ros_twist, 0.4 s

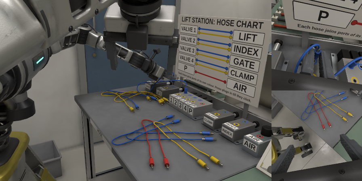R 358 -206 319, 10 51 -85, 96 -28 -5, 100. L 604 436 94, 84 22 -49, 24 -97 -1, 12. Base. Camera 287 -673 431, 12 94 -33, 99 -12 0

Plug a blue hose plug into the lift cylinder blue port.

right_twist: {linear: {x: 0.000, y: 0.000, z: 0.000}, angular: {x: 0.00, y: 0.00, z: 0.00}}
right_gripper: {position: 0.100}
left_twist: {linear: {x: 0.000, y: 0.002, z: -0.010}, angular: {x: -0.02, y: 0.00, z: 0.02}}
left_gripper: {position: 0.000}
cmd_vel: {linear: {x: 0.000, y: 0.000}, angular: {z: 0.000}}
